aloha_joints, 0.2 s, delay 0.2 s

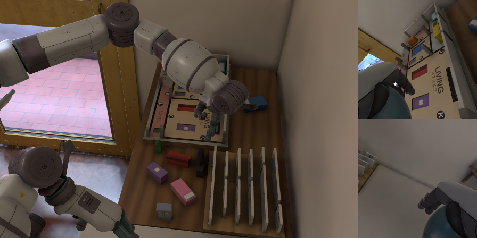R joints 123 43 -76 127 62 -98 81, 651 -74 249, 0 -1 -100, 100 -5 0, 119, tips 21 -14 152, 30 130 154, 6 130 155. L joints 132 51 -114 76 91 -115 141, 719 509 86, -22 -16 -96, 58 -81 0, 71, tips 22 5 153, 21 -121 155, 9 -54 92. Torso joints 361. Base. Camera 947 -425 1042, -23 68 -70, 95 33 0
[2.304, 0.897, -1.989, 1.321, 1.592, -2.003, 2.463, 0.60, 0.022, 0.005, 0.153, 0.021, -0.121, 0.155, 0.009, -0.054, 0.092, 2.145, 0.757, -1.328, 2.215, 1.074, -1.705, 1.414, 1.00, 0.021, -0.014, 0.152, 0.030, 0.130, 0.154, 0.006, 0.130, 0.155, 0.361, 0.000, 0.000, 0.000]

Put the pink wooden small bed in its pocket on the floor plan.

[2.315, 0.751, -2.069, 1.263, 1.901, -2.001, 2.650, 0.61, 0.022, 0.005, 0.153, 0.021, -0.121, 0.155, 0.009, -0.054, 0.092, 2.150, 0.758, -1.332, 2.215, 1.076, -1.701, 1.415, 1.00, 0.021, -0.014, 0.152, 0.030, 0.130, 0.154, 0.006, 0.130, 0.155, 0.361, 0.000, 0.000, 0.000]
